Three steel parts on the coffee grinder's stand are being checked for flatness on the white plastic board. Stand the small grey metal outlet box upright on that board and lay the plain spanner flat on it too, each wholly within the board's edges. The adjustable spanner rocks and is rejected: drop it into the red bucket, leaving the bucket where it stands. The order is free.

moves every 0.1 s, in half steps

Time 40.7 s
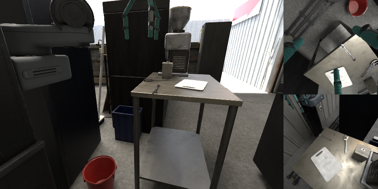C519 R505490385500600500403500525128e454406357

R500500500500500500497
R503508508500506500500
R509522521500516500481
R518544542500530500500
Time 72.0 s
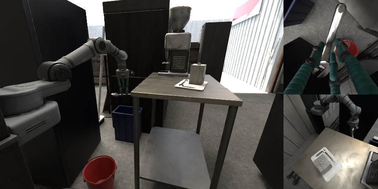C519 R465588506502600507594500466033e436495452

R499538498e499538498
R499538498e500538500
R500536500e500536500
R500532500e502534499
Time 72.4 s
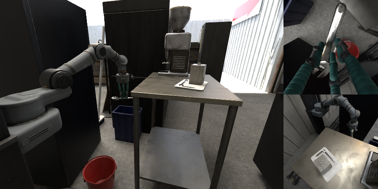C519 R465596506502600507594500466033e436503452

R500526500e500532497
R500516500e499526496
R500506500e499516498
Re500506500
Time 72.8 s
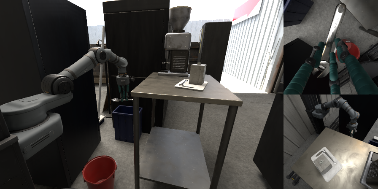C519 R465599506502600507594500466033e436508451

hold
hold
hold
R484510492501490502500
R462522484504476505500
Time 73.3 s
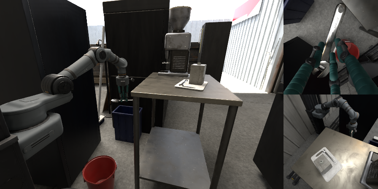C519 R462601505501600507596501471033e435508451

R438542473509458508500
R421558461514444512500
R416566452517440512500
R422566450516444510500
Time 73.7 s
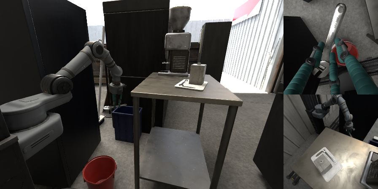C519 R446614496490598517599509510033e433500447

R437560453513452507500
R451552460512460506500
R460544465512468506500
R467540468509472505500
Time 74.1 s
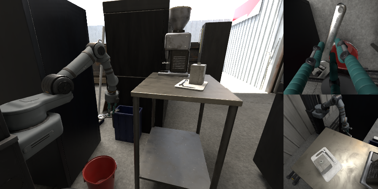C519 R436625488482596522592509538033e435502447

R472538471508474504500
R473536473510476503500
R476534473511478501500
R475536471511476501500e519528505
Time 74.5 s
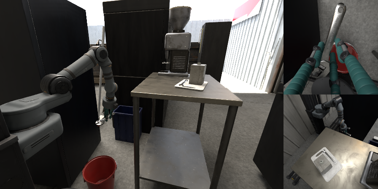C519 R431633482476594525584507554033e438506448

R474540470511474501500e522534505
R476544466513472500500
R473548463516470500500
R469556458518466501500
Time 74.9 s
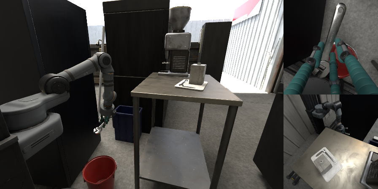C519 R425643475470591529571500571033e442515448

R470566452521462501500
R472576445524456499500
R473586437530452496500
R475596433535448496500
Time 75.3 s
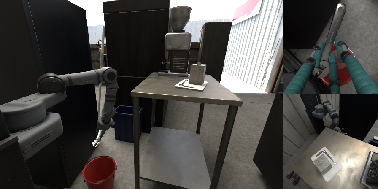C519 R419661463460584536544483588033e452536441

R482600432538448496500
R492602435539448495500
R503600439541450491500
R511600443543454489500
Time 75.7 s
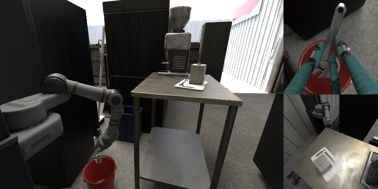C519 R418683450448574543508453588033e462566423

R520594451535464490500
R525584460527474492500
R525560473514486492500
R519538482
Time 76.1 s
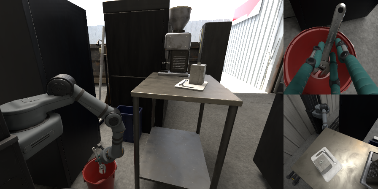C519 R422699442443568547491438578033e462589407

R512518493
hold
hold
hold
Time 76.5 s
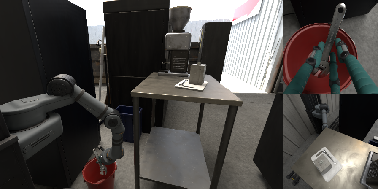C519 R423700442444569547491439579033e462590406

R500500500500500500524
hold
hold
hold
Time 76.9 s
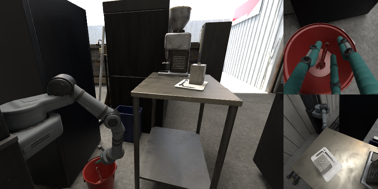C519 R423700442444569547491439579051e462590406

hold
hold
R500492500500500500506
R500480500
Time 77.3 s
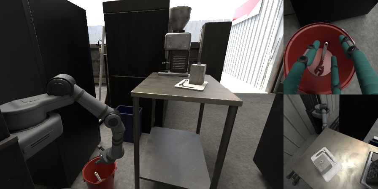C519 R423699442444569547491439579058e462590406

R504460502496500495519
R501440502491498489500
R500432500485498484518
R500436500482500481500
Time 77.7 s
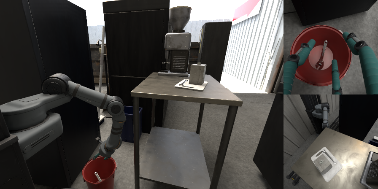C519 R423687442452577541485447583084e466574412

R502444499481500479513
R500452497480498478500
R499460498480498478508
R500468500481498479500
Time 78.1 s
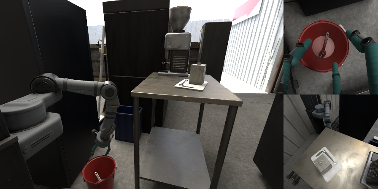C519 R424677441466589529478462590098e456554420

R502476499485500484504
R502484499490500490500
R500490500495500494500e486482511
R500496500
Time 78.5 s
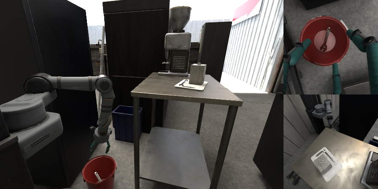C519 R424673441473593523476470592100e448546425

hold
hold
hold
hold
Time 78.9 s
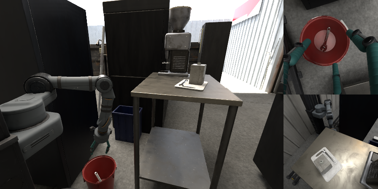C519 R424674441473593523475470592100e448546425

hold
hold
hold
hold
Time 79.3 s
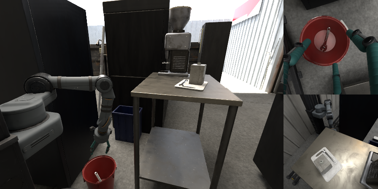C519 R424674441473593523475470592100e448546425

done
